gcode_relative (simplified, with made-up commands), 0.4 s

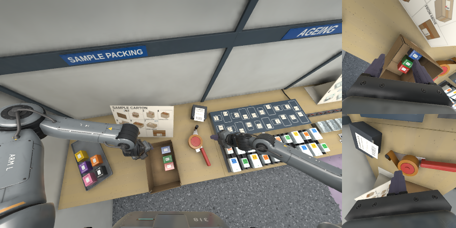R 372 -277 983, 30 41 -86, -82 -34 -45, 0. L 276 152 1029, 0 -4 -100, 58 -81 3, 75. Base. Head 0 67. Camera 218 0 1732, 39 0 -92, 0 -100 0

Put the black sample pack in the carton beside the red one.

T2 G91 G1 X19.4 Y110.9 Z-8.6 A-2.4 B1.8 C26.3 S78.9
